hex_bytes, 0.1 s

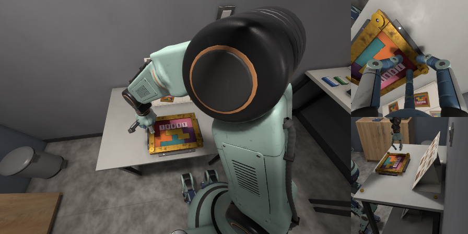R -138 561 288, -1 100 0, -48 -1 88, 35, tips 0 -25 147, 22 12 146, -22 13 147. Base. Camera 656, 0 85 53, 100 0 0

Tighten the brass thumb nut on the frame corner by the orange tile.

86B7687FF7FA80058DC1C800800800800800800800800800800800800
